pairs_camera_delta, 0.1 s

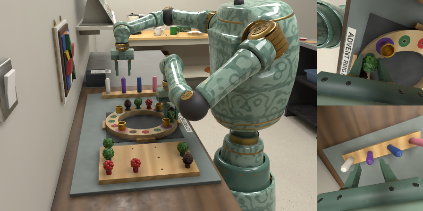R -178 -163 1578, 0 93 36, 100 -3 7, 48. L 49 45 1256, 0 93 36, -97 9 -22, 34. Base. Camera 557, 0 -93 -36

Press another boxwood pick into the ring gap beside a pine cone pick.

R: position x=+0 y=+0 z=+0 | L: position x=+0 y=-2 z=-1 rotation rx=-0.2 ry=+0.1 rz=+0.0 grip=-10 | base forward=+0 left=+0 turn_left=+0.0
